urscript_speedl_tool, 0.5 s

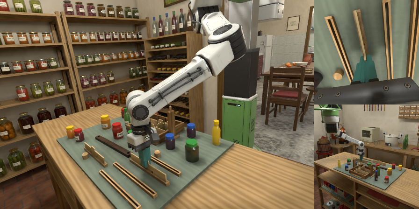R -76 379 542, 0 100 0, -74 0 -68, 3. Base. Camera 430, -3 29 96, 100 9 0

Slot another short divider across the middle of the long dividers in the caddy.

speedl(in_tool([-0.041, -0.010, -0.105, 0.01, -0.01, -0.08]), a=5)
rq_move(255)
set_base([0.000, 0.000, 0.000])
